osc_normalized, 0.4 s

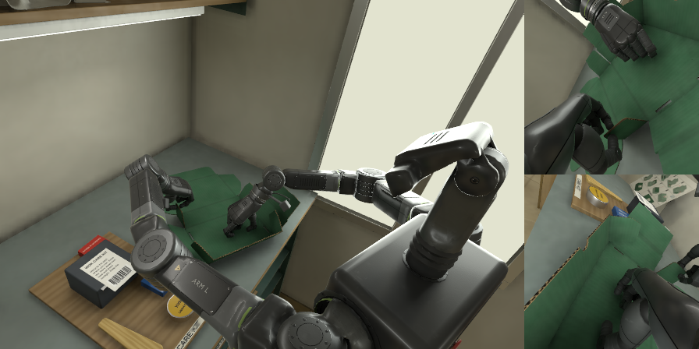R 494 -21 849, 1 0 -100, 9 100 0, 28, tips 16 17 107, 16 76 107, 6 43 74, -10 40 66, -22 39 60. L 648 122 904, 21 -1 -98, 6 100 0, 1, tips 17 -34 107, 19 -56 108, 6 -43 74, -10 -40 66, -21 -39 60. Base. Camera -60 447 1621, 59 -56 -58, -60 -79 14

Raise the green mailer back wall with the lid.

[0.000, 0.000, 0.000, 0.000, 0.000, 0.000, 0.38, 0.000, 0.000, 0.000, -0.007, 0.007, -0.003, 0.000, 0.000, 0.000, 0.000, 0.000, 0.000, 0.000, 0.000, 0.000, -0.020, -0.013, 0.013, -0.007, -0.029, 0.000, 1.00, 0.000, 0.004, -0.005, 0.002, 0.010, -0.004, 0.000, 0.000, 0.000, 0.000, 0.000, 0.000, 0.000, 0.000, 0.000, 0.000, 0.000, 0.000]
